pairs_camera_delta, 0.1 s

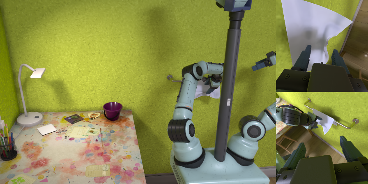R 711 -156 1539, -68 32 65, 57 -32 76, 94. L 473 -27 1735, -17 48 86, 4 88 -48, 57. Camera 1659, 3 -91 -42

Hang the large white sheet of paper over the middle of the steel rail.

R: position x=+0 y=+0 z=+0 | L: position x=+8 y=+4 z=-32 rotation rx=+0.0 ry=+0.0 rz=+0.1 grip=+9
